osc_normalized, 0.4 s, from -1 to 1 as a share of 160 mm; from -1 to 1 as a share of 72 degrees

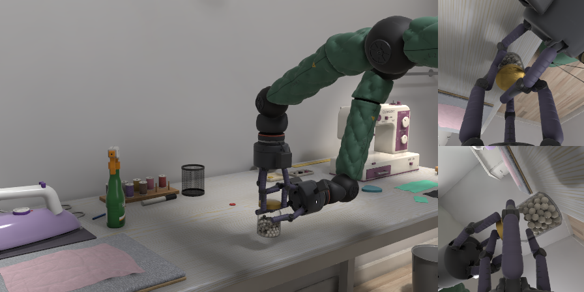R 548 -285 108, 81 59 -9, -8 -4 -100, 67. L 541 -290 120, 0 -1 -100, -99 -13 0, 55. Camera 496 867 455, 14 -98 -17, -99 -15 0

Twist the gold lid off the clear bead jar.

[0.000, 0.000, 0.000, 0.000, 0.000, 0.000, 0.46, -0.003, 0.000, -0.001, -0.001, 0.000, -0.008, -0.25]
